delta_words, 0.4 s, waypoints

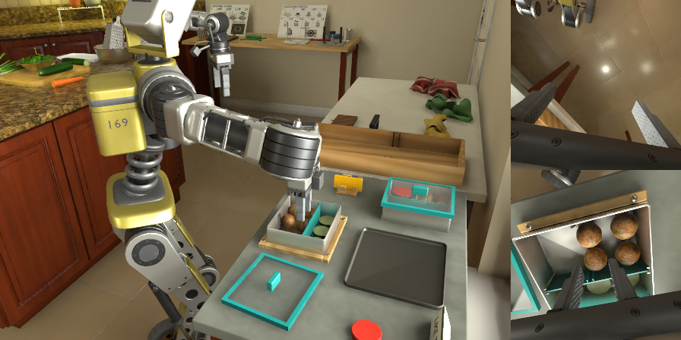R 102 576 898, 1 100 0, 41 0 91, 37. L -127 387 1388, 0 100 0, -32 0 95, 110. Base. Camera 637, -2 45 89, 100 4 0

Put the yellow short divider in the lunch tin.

R left 10 up 12 near 7 cw 25 close 7 L right 0 B500500500
